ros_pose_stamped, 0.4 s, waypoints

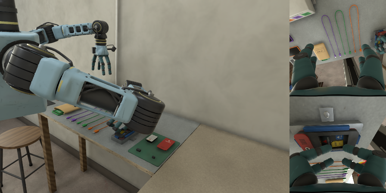R 406 -63 28, -14 24 -96, -96 -28 7, 21, tips 19 -19 109, 19 18 109, -19 17 109, -19 -17 109. L 458 210 253, 0 0 -100, 0 -100 0, 112, tips 19 66 131, 19 -66 131, -19 -66 131, -19 66 131. Base. Camera 5 -716 474, 61 72 -34, 78 -63 6
right_pose: {position: {x: 0.4064, y: -0.0633, z: 0.0281}, orientation: {x: -0.789, y: 0.598, z: 0.131, w: 0.054}}
right_gripper: {position: 0.0208}
right_thumb: {thumb_x: 0.0186, thumb_y: -0.0191, thumb_z: 0.1087}
right_index: {index_x: 0.0186, index_y: 0.0179, index_z: 0.1092}
right_middle: {middle_x: -0.0186, middle_y: 0.0173, middle_z: 0.1091}
right_ring: {ring_x: -0.0186, ring_y: -0.0174, ring_z: 0.1092}
left_pose: {position: {x: 0.4584, y: 0.2103, z: 0.2534}, orientation: {x: 1.000, y: 0.000, z: -0.001, w: 0.000}}
left_gripper: {position: 0.1117}
left_thumb: {thumb_x: 0.0186, thumb_y: 0.0661, thumb_z: 0.1310}
left_index: {index_x: 0.0186, index_y: -0.0661, index_z: 0.1310}
left_middle: {middle_x: -0.0186, middle_y: -0.0661, middle_z: 0.1310}
left_ring: {ring_x: -0.0186, ring_y: 0.0661, ring_z: 0.1310}
base: {forward: 0.0000, left: 0.0000, turn_left: 0.000}

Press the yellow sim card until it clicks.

right_pose: {position: {x: 0.4091, y: -0.0633, z: 0.0292}, orientation: {x: -0.794, y: 0.599, z: 0.093, w: 0.051}}
right_gripper: {position: 0.0186}
right_thumb: {thumb_x: 0.0186, thumb_y: -0.0176, thumb_z: 0.1088}
right_index: {index_x: 0.0186, index_y: 0.0175, index_z: 0.1093}
right_middle: {middle_x: -0.0186, middle_y: 0.0164, middle_z: 0.1090}
right_ring: {ring_x: -0.0186, ring_y: -0.0164, ring_z: 0.1092}
left_pose: {position: {x: 0.4585, y: 0.2104, z: 0.2534}, orientation: {x: 1.000, y: 0.000, z: -0.001, w: 0.000}}
